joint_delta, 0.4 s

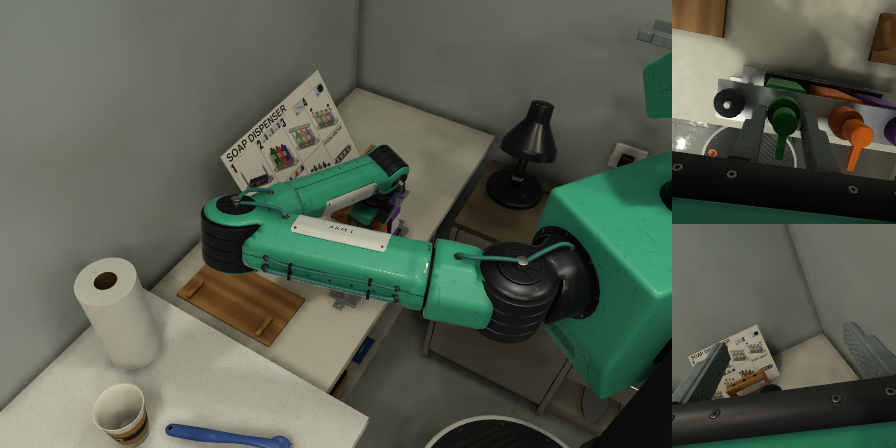R joints 58 110 -54 134 -24 0 -42, 499 -387 531, 89 46 -7, 43 -87 -22, 110. L joints 91 54 -109 123 -112 78 109, 501 264 186, 17 13 -98, 59 -81 0, 34. Torso joints 793. Base. Camera -261 656 1136, 62 -27 -74, -39 -92 1

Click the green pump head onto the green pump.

R503500498501500500500500 L522507518513530524494511 B500500500
